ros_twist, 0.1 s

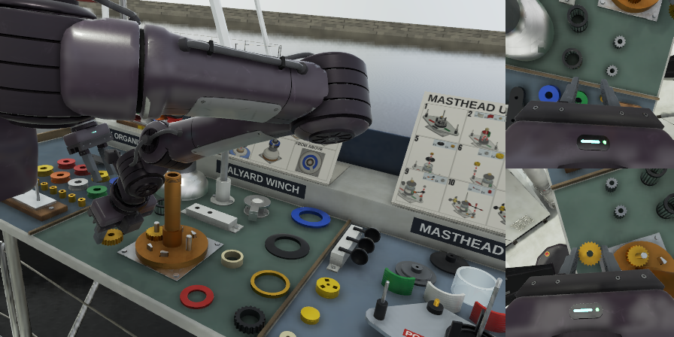R 335 9 61, 14 55 -83, 97 -23 1, 44. L 495 212 84, 6 -42 -91, -99 -13 0, 41. Base. Camera -148 -561 501, 82 44 -37, 50 -86 8

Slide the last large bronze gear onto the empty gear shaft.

right_twist: {linear: {x: 0.079, y: -0.269, z: 0.059}, angular: {x: 0.00, y: 0.00, z: 0.00}}
right_gripper: {position: 0.033}
left_twist: {linear: {x: -0.003, y: -0.008, z: 0.003}, angular: {x: 0.00, y: 0.00, z: 0.00}}
left_gripper: {position: 0.041}
cmd_vel: {linear: {x: 0.000, y: 0.000}, angular: {z: 0.00}}
